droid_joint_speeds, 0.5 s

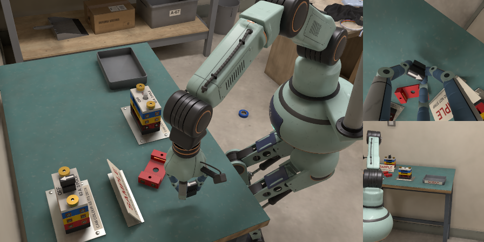R joints -47 45 61 -6 70 27, 408 457 56, -6 -2 -100, 93 36 -6, 16, tips 0 -35 150, 6 4 146, -6 4 146. Torso joints 215. Camera 505 1014 796, -9 -73 -68, -100 5 9

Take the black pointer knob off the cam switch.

[0.01, 0.05, 0.03, 0.00, -0.08, 0.00, 0.99, 0.000, 0.000, 0.000, 0.000, 0.000, 0.000, 0.000, 0.000, 0.000, 0.000]
